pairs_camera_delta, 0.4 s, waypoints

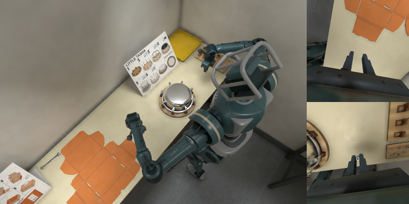R 384 -237 1536, 6 48 88, 60 -72 35, 10. L -94 190 1292, 6 49 87, -85 -44 30, 26. Base. Camera 1381, -6 -48 -88

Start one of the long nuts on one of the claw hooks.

R: position x=-76 y=+50 z=-26 rotation rx=-3.4 ry=-25.9 rz=-47.5 grip=-10 | L: position x=+0 y=+0 z=+0 | base forward=+0 left=+0 turn_left=+0.0
